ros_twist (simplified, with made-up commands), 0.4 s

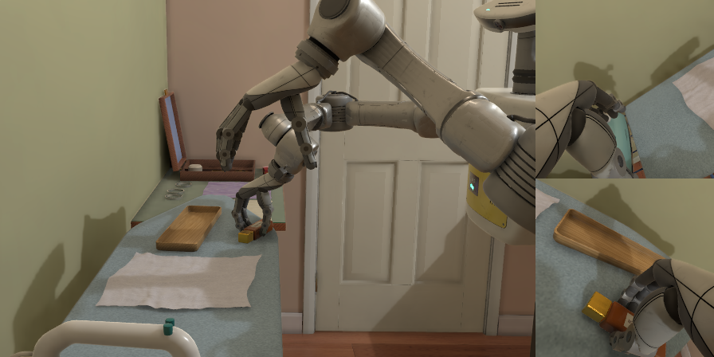R 591 -246 901, 0 0 -100, 87 -49 0, 31, tips 15 26 134, 25 74 136, 6 74 135, -11 73 132. L 587 332 1183, 0 0 -100, -100 0 0, 104, tips 9 10 133, 25 -112 135, 6 -113 135, -11 -113 131. Base. Camera 641 1278 1367, -5 -97 -22, -100 5 1

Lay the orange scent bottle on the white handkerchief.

right_twist: {linear: {x: 0.003, y: 0.003, z: 0.041}, angular: {x: 0.00, y: 0.00, z: 0.02}}
right_gripper: {position: 0.014}
right_thumb: {thumb_x: 0.003, thumb_y: 0.027, thumb_z: -0.009}
right_index: {index_x: -0.003, index_y: -0.018, index_z: -0.004}
right_middle: {middle_x: 0.000, middle_y: -0.014, middle_z: -0.002}
right_ring: {ring_x: 0.000, ring_y: -0.002, ring_z: 0.000}
left_twist: {linear: {x: 0.005, y: -0.012, z: -0.022}, angular: {x: 0.00, y: 0.00, z: 0.00}}
left_gripper: {position: 0.098}
left_thumb: {thumb_x: 0.002, thumb_y: -0.013, thumb_z: 0.003}
left_index: {index_x: 0.000, index_y: 0.013, index_z: 0.003}
left_middle: {middle_x: 0.000, middle_y: 0.012, middle_z: 0.000}
left_ring: {ring_x: 0.000, ring_y: 0.012, ring_z: 0.000}
cmd_vel: {linear: {x: 0.000, y: 0.000}, angular: {z: 0.000}}
